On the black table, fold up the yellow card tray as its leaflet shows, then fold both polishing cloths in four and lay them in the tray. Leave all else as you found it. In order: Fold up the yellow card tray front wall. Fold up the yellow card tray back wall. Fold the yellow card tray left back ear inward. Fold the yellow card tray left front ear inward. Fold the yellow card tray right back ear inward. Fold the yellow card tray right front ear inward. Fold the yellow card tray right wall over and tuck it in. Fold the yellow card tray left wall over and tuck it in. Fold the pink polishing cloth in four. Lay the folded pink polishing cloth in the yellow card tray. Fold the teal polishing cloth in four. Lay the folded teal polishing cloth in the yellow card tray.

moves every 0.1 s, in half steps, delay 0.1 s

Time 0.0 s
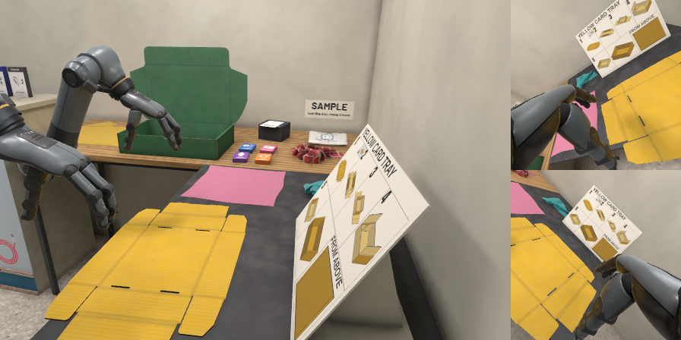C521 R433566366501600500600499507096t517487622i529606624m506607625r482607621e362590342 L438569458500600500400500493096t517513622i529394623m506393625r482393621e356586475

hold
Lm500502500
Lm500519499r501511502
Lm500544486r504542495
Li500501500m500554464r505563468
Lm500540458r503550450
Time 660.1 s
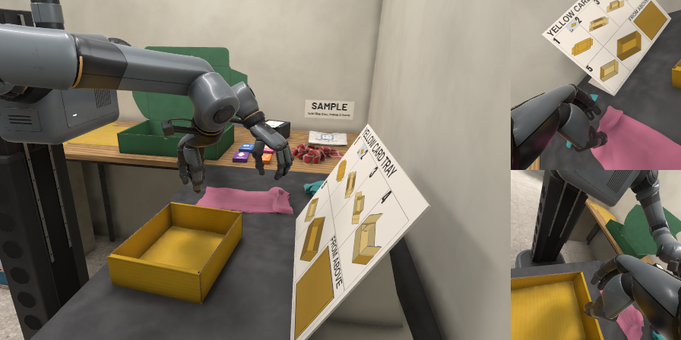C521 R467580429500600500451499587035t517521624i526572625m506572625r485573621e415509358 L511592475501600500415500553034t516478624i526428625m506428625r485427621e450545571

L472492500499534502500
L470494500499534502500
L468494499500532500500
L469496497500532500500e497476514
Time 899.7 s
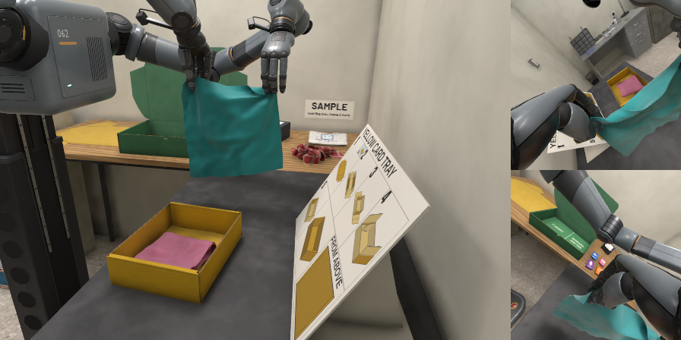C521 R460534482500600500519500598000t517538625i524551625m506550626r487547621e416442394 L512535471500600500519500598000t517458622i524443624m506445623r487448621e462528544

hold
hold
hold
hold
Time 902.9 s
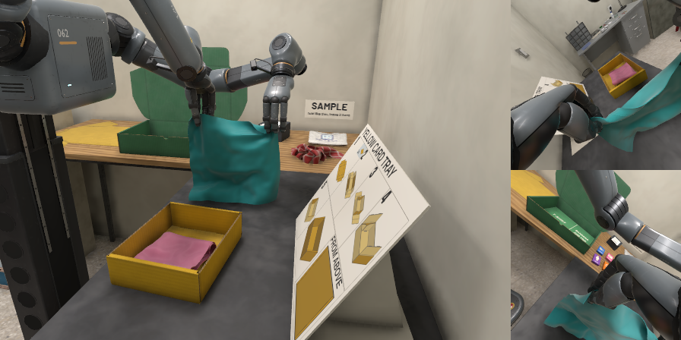C521 R461560491500600500519500598000t517538625i524551625m506550626r487547621e436457402 L514563479500600499519501598000t517458622i524443624m506445623r487448621e454540550

R508516548 L507516543
R508516548 L508516548
R508518548 L508520548
R508520546 L508520546
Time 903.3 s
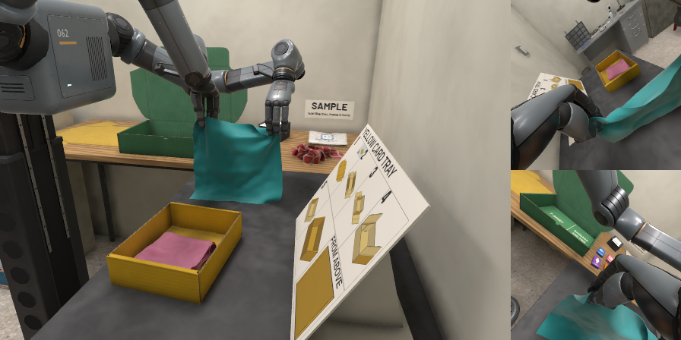C521 R463564501500600500519500598000t517538625i524551625m506550626r487547621e440460411 L515567489500600499519501598000t517458622i524443624m506445623r487448621e452541555

R509522544 L508522541502500501500
R508524541 L507524539
R506526541 L507524539
R507526539 L507526539
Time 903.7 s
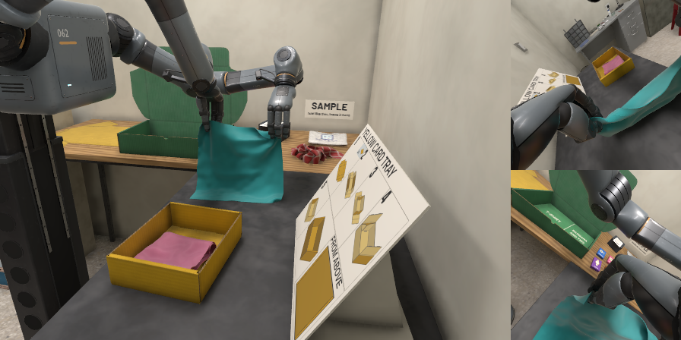C521 R465569510500600500519500598000t517538625i524551625m506550626r487547621e444465420 L517572498500600500519500598000t517458622i524443624m506445623r487448621e450541558

R507526539 L507526539
R506526536 L507526537
R506526534 L506526534501500498500
R507526533 L505528532
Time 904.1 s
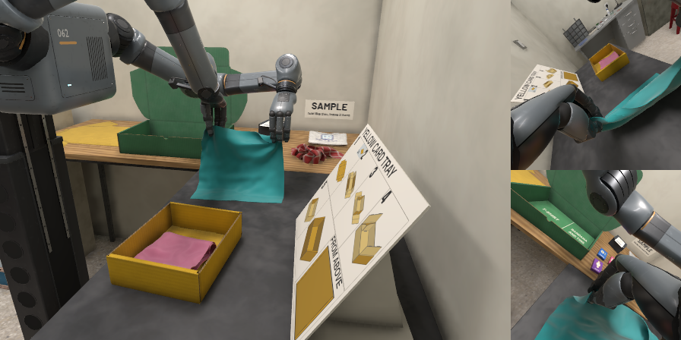C521 R467575518500600500519500598000t517538625i524551625m506550626r487547621e446470428 L518578506500600500519500598000t517458622i524443624m506445623r487448621e448542561

R505526532 L505526532
R505524532 L506524530
R504524529 L507524528
R503524525 L505524526
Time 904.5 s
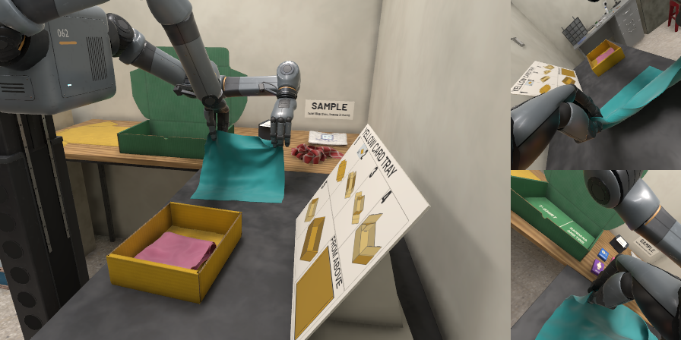C521 R468580525500600500519500598000t517538625i524551625m506550626r487547621e447476434 L520583513500600500519500598000t517458622i524443624m506445623r487448621e447542562

R504524523 L503524525e496508499
R504522523 L502522522
R503520520 L503520520
R504518518 L504518518
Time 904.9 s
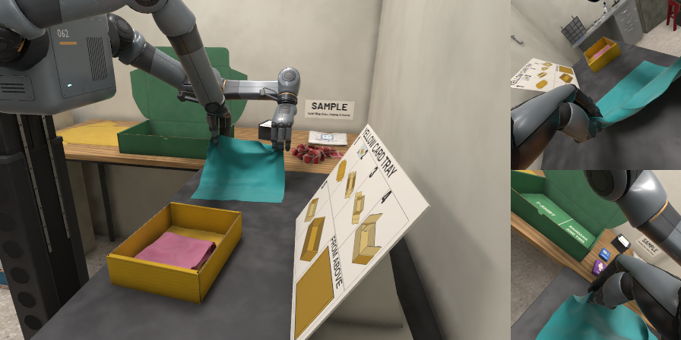C521 R469585530500600500519500598000t517538625i524551625m506550626r487547621e448481439 L521588518500600500519500598000t517458622i524443624m506445623r487448621e446543562

R503516516 L503516516
L501510509
R499502502 L501502503
hold
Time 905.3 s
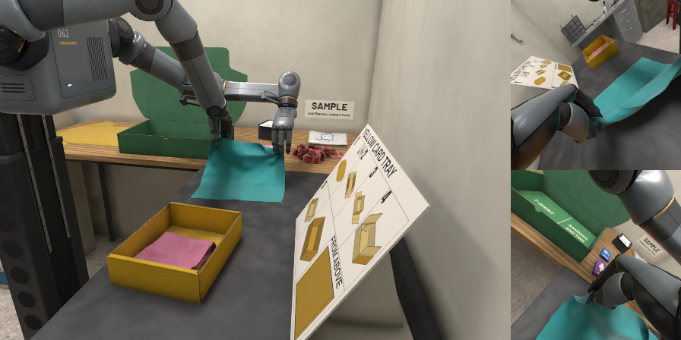C521 R469587532500600500519500598000t517538625i524551625m506550626r487547621e448484441 L521591520500600500519500598000t517458622i524443624m506445623r487448621e446543563

hold
hold
hold
hold
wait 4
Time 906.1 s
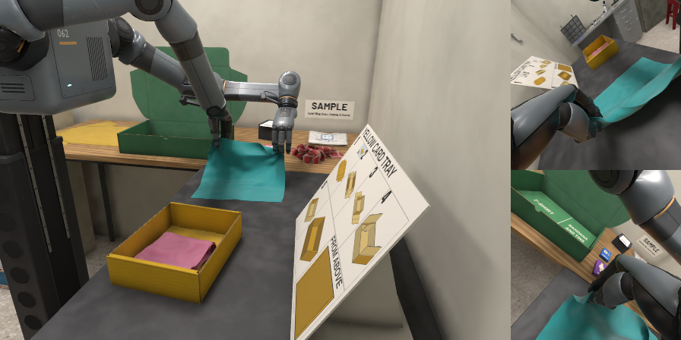C521 R469587532500600500519500598000t517538625i524551625m506550626r487547621e448484441 L521590520500600500519500598000t517458622i524443624m506445623r487448621e446543563

Re497492503
hold
hold
hold
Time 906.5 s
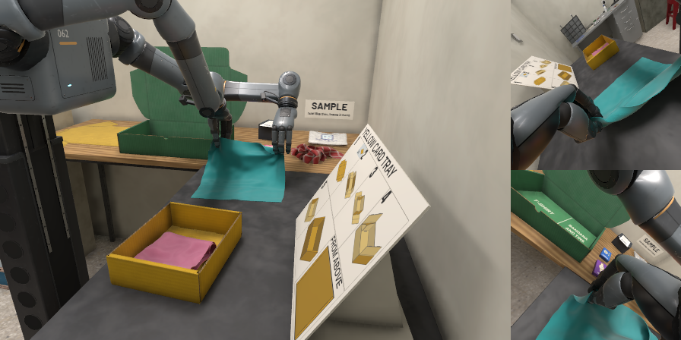C521 R469587532500600500519500598000t517538625i524551625m506550626r487547621e447483442 L521590520500600500519500598000t517458622i524443624m506445623r487448621e446543563

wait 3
Re504504489
Re500500500
R502500501e500500500
Re498498499
R498502499e500498496
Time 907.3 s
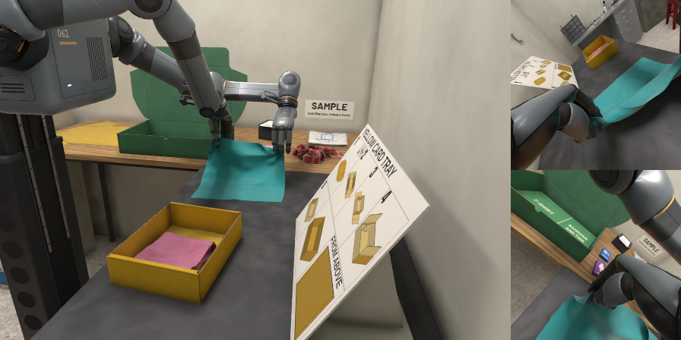C521 R470587532500600500519500598000t517538625i524551625m506550626r487547621e447483442 L521590520500600500519500598000t517458622i524443624m506445623r487448621e446543562

Re529576428
R498502499e518542453
Re524556443
Re515544471
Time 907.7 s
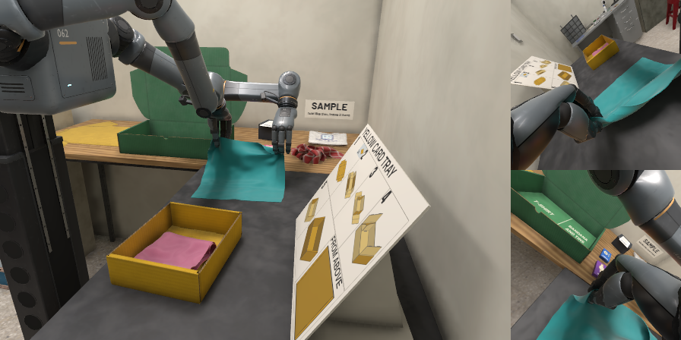C521 R467585535499600503517497598000t517538625i524551625m506550626r487547621e449486440 L521590520500600500519500598000t517458622i524443624m506445623r487448621e446543563

R517520478e503512497
R514516490e491484524 L500502500
R503504510
R501504513e489488528 L497502501
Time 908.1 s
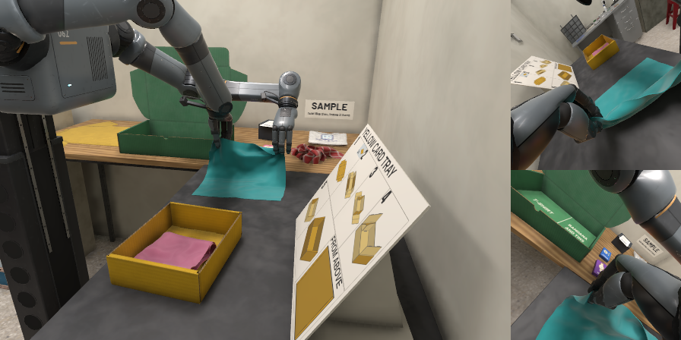C521 R469588533500600500519500598000t517538625i524551625m506550626r487547621e448486442 L521591520500600500519500598000t517458622i524443624m506445623r487448621e446543562

R504502517 L500502500
R506504513 L500504500
R503502514 L500504500
R502502511
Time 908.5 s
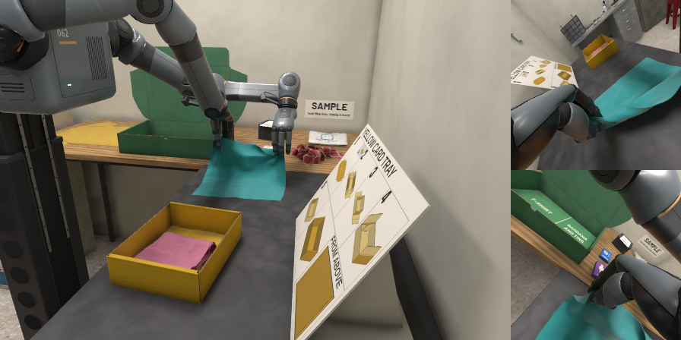C521 R470589536500600500519500598000t517538625i524551625m506550626r487547621e447485446 L521591520500600500519500598000t517458622i524443624m506445623r487448621e446543562

R499500508
L500500500
hold
hold
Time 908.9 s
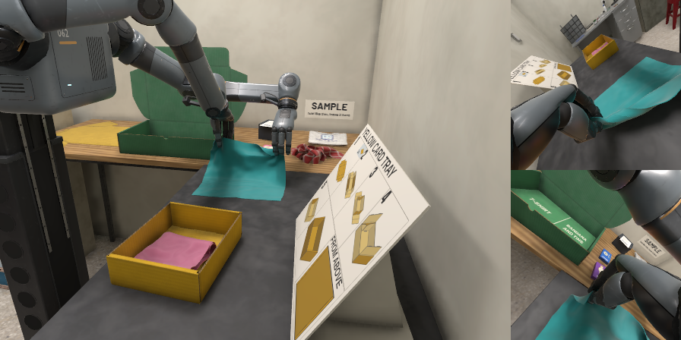C521 R470589537500600500519500598000t517538625i524551625m506550626r487547621e446486447 L521592520500600500519500598000t517458622i524443624m506445623r487448621e446543562

hold
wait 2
R499496502
R499494502
hold
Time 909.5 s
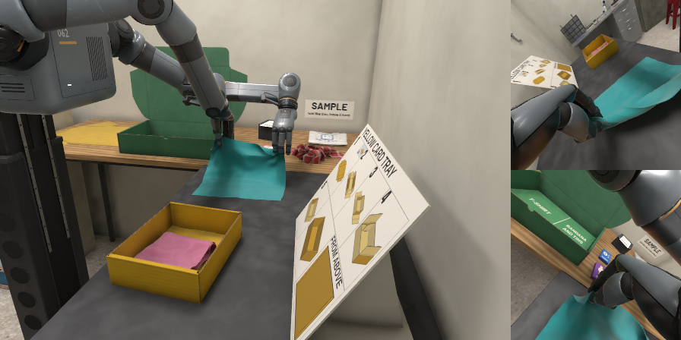C521 R470588538500600500519500598000t517538625i524551625m506550626r487547621e446485447 L521592520500600500519500598000t517458622i524443624m506445623r487448621e446543562

hold
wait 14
R498498493 L499500497
R497498484503500499500 L498502493
R497496480504500500500 L498504489502500501500
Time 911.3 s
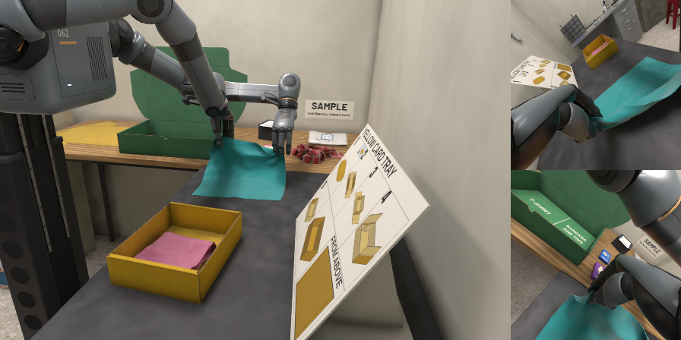C521 R470588536500600500519500598000t517538625i524551625m506550626r487547621e447485445 L521592520500600500519500598000t517457622i524443624m506445623r487448621e446543562

R494498476504500500500 L497504486504500500500
R495498474504500500500 L497502486
R495500474506500500500 L497504486503500499500
R495500473507500498500 L497504486
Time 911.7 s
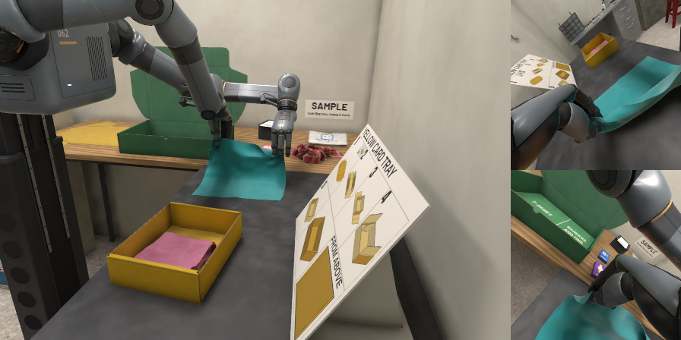C521 R469587531501600504519495598000t517538625i524551625m506550626r487547621e450486437 L520593517501600502519498598000t517458622i524443624m506445623r487448621e446544562

R495502468507500498500 L497506484503500499500
R494502466507500498500 L496506482504500500500
R494504466509500499500 L495504479504500500500
R491506467509500499500 L496504477
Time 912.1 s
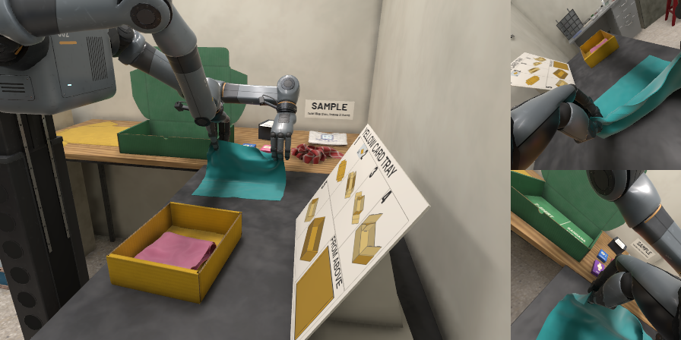C521 R468587526502600509519490598000t517538625i524551625m506550626r487547621e451489428 L520594514501600505519495598000t517458622i524443624m506445623r487448621e446544561

R492508465509500499500 L495506479504500500500
R492510465509500499500 L497508480
R494512464509500499500 L498508478504500500500
R492514465509500499500 L496508477504500500500
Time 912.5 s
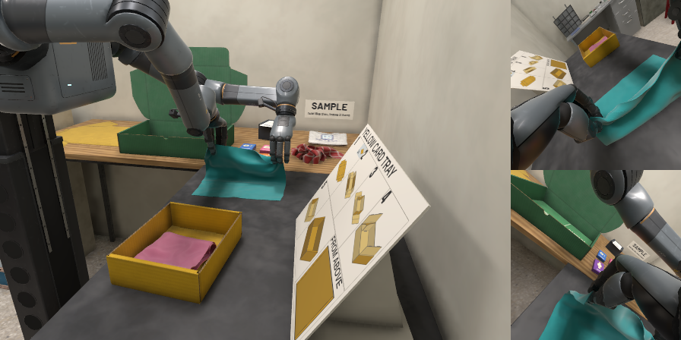C521 R467589519504599516519483597000t517538625i524551625m506550626r487547621e452497414 L519595509501600507518492598000t517458622i524443624m506445623r487448621e447545559

R494514466511500500500 L494510476505500498500
R493516467509500499500 L495512479
R493518467509498499500 L495514479503500499500
R492520469509498499500 L497514480504500500500
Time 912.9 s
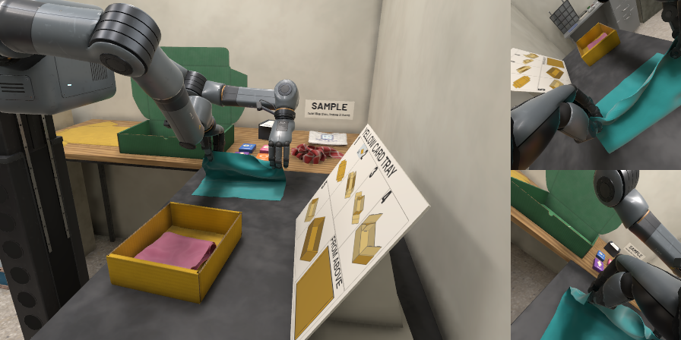C521 R465592511505597524518475595000t517538625i524551625m506550626r487547621e448510399 L518598504502599511518489598000t517458622i524443624m506445623r487448621e447546557

R492522469509500499500 L497516480504500500500
R493522472509500499500 L496516482
R493522474509500499500 L496514483503500499500
R494522476509500499500 L495514485
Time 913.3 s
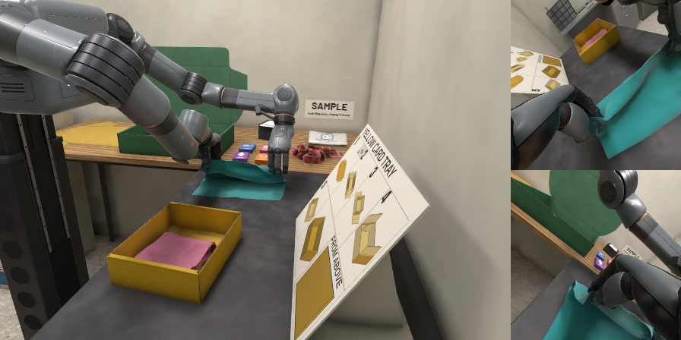C521 R464596505506595531518469593000t517538625i524551625m506550626r487547621e442521390 L517601500503599514518486597000t517458622i524443624m506445623r487448621e448547555

R493522478507500498500 L497514486503500499500
R495522479507500498500 L499516487
R496520482507500498500 L499514487503500499500
R498520482507500498500 L498512489
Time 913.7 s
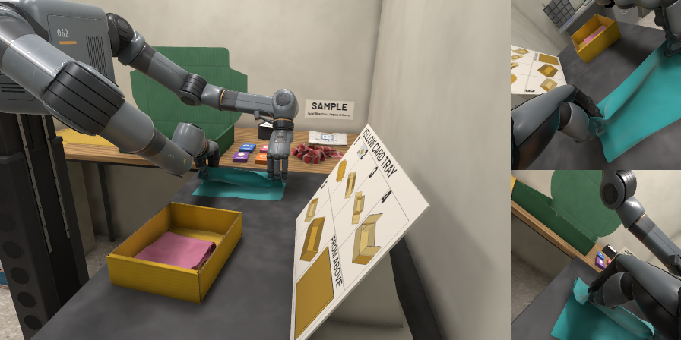C521 R463601501507593536518464591000t517538625i524551625m506550626r487547621e435530384 L517605497503599515518484597000t517458622i524443624m506445623r487448621e448548553

R495518485506500500500 L497510490502500501500
R496516488504500500500 L498510493502500501500
R497514490504500500500 L498510493
R498510493 L500506496
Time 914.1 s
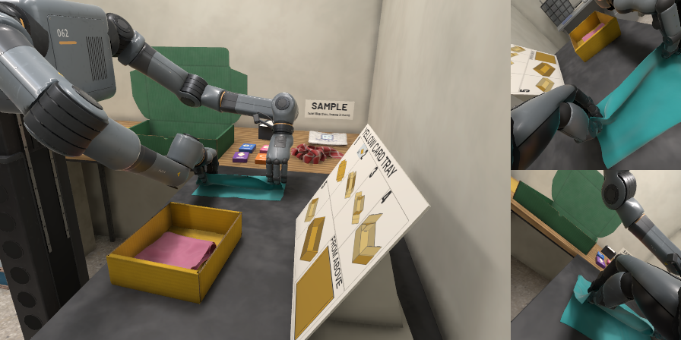C521 R463604498507592539517460590000t517538625i524551625m506550626r487547621e430537381 L516607495503599517518483597000t517458622i524443624m506445623r487448621e448548551

hold
hold
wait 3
R498502499
R498504499
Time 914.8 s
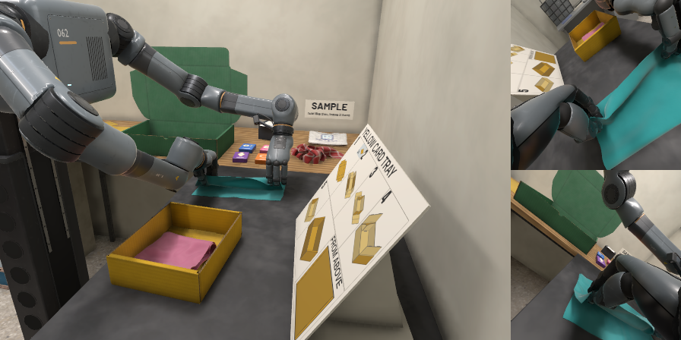C521 R463605498507591540517460590000t517538625i524551625m506550626r487547621e429537381 L516607495503599517518483597000t517458622i524443624m506445623r487448621e448548551

hold
hold
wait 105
R498502493 L499502497
R497504486503500499500 L500504496
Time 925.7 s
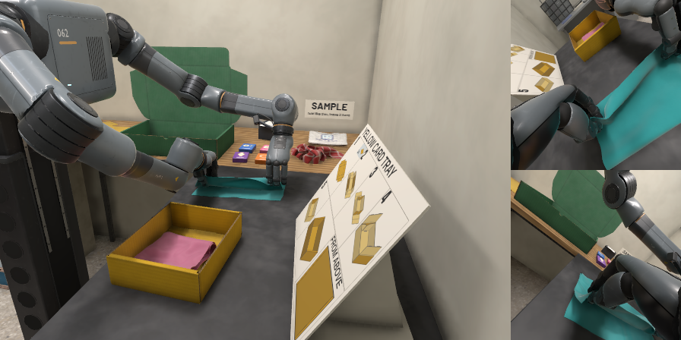C521 R463606497507592540517460590000t517538625i524551625m506550626r487547621e429538380 L516607495503599517518483597000t517457621i524443624m506445623r487448621e448548551

R497506484 L498506495
R496508488 L498508493
R498510493 L498510495
R499512497502500501500 L500510496
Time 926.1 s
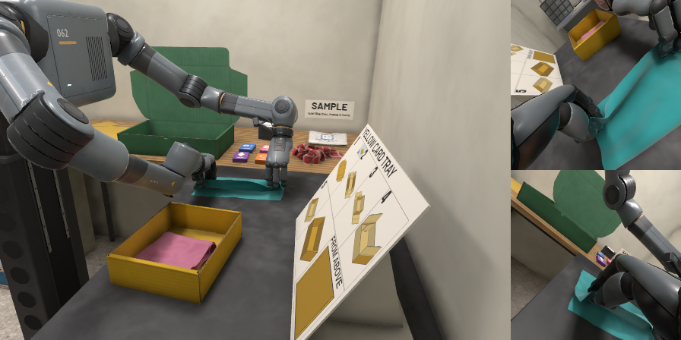C521 R462607495508591541517459589000t517538625i524551625m506550626r487547621e426540378 L516609494503599517518483597000t517457621i524443624m506445623r487448621e448549550

R500512500 L500510496
R499512502 L500508496
hold
R499502502
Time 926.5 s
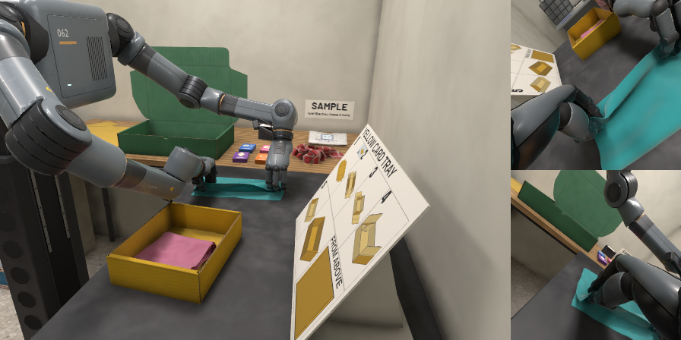C521 R462609495508591541517458589000t517538625i524551625m506550626r487547621e424542379 L516611493503599517518483597000t517457621i524443624m506445623r487448621e448549549

hold
hold
R499500497r500501500 L501500498503500499500
R500500496498500499500t502514494i500495497m500499497r499506501 L500500494504500500500t502495498i500504498m500498500r500495500
R498500493t501497498i501510501m500512499r499515501 L499500491504500500500t501509501i501494500m500490501r499487501
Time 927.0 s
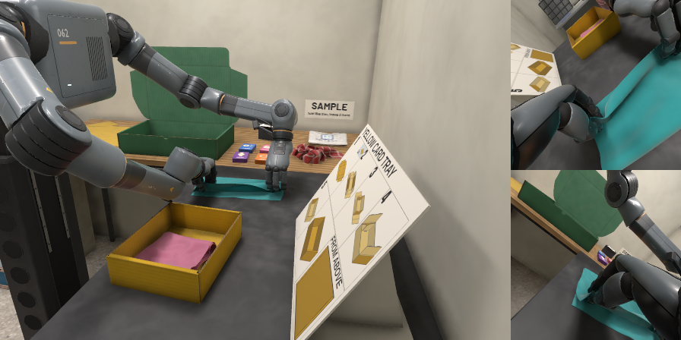C521 R462609495508591541517458589000t517538625i524551625m506551626r487549621e424542379 L516611493503598518518482597000t517457621i524442624m506444623r487447621e449549549

R498498493497500501500t500484499i502519500m500517499r498522500 L499502491t500520502i501487500m500487501r498482500
R498500493t500482500i502519500 L498502493503500499500t500522502i501486501m500487501r499488500
R500500494497500501500m500512500 L498500493504500500500t500513501m500492501r499493499
R498500493496500500500t500494500m500506500r500504499 L499500491504500500500r500497500
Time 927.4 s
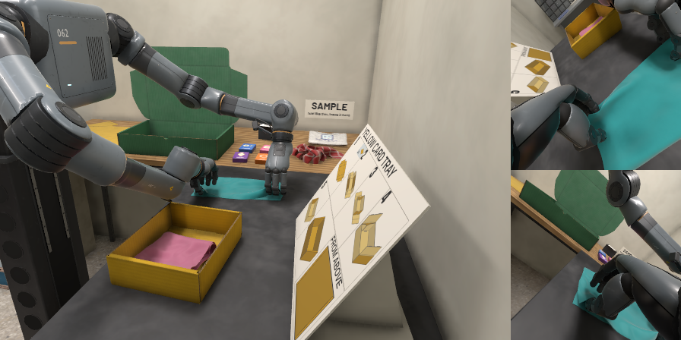C521 R462609493507591540517460590028t517525623i526571625m506568625r485570621e425540378 L516611491504598521518479596032t517477623i526429625m506429624r485430621e449548548

R499500491t500495500i500501500 L499502491504500500500t500501500
R499500491497500501500r500501500 L501502492
R498498493496500500500t500496500 L501500492503500499500
hold
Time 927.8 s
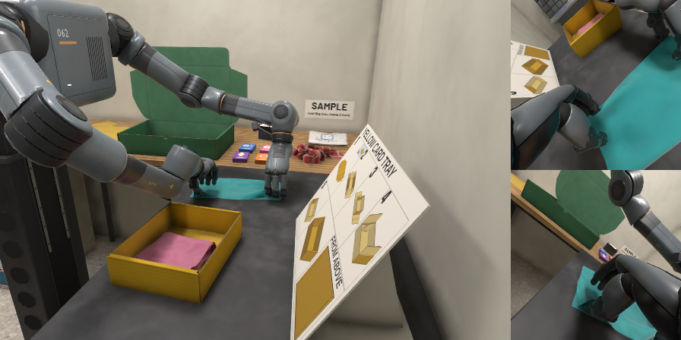C521 R461609491507593537518462591033t517522623i526572625m506571625r485572621e427537377 L516611490504597523518476595034t517478623i526428625m506428625r485428621e450548546

Rt500497501
Rt500500501
hold
L498498499
R498498493 L498494493
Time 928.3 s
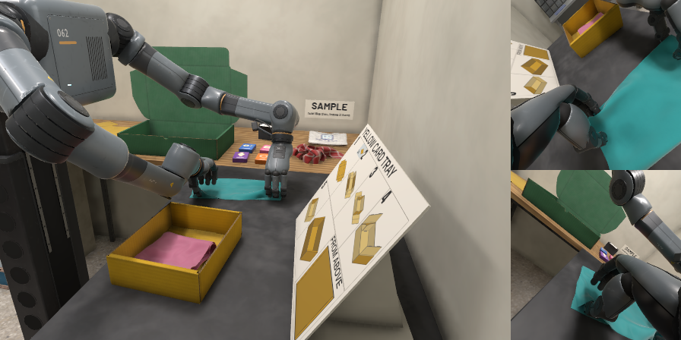C521 R461609491507593536518463591034t517521624i526572625m506571625r485572621e427537377 L516611489505597524518476595034t517479623i526428625m506428625r485428621e450548547

R497496486t500500499 L499490487
R494494483 L498490482
R494494483 L497492480
R494496481 L499492480
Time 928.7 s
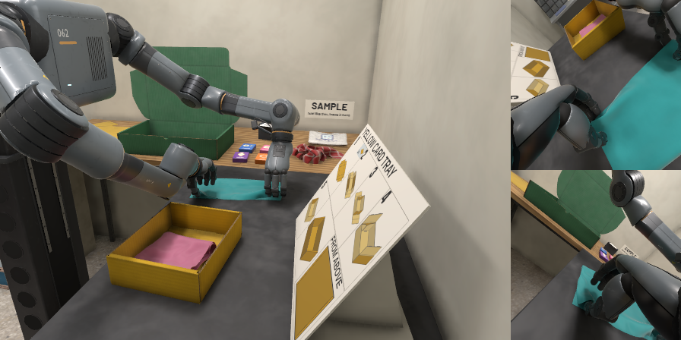C521 R460608488507593536517463591034t517521623i526572625m506571625r485572621e425535374 L515609486504597523518476595034t517479623i526428625m506428625r485428621e451548545

R494496481 L499494480
R494494481 L499494480
R496492482 L498492482
R497490484499500502500 L497490484
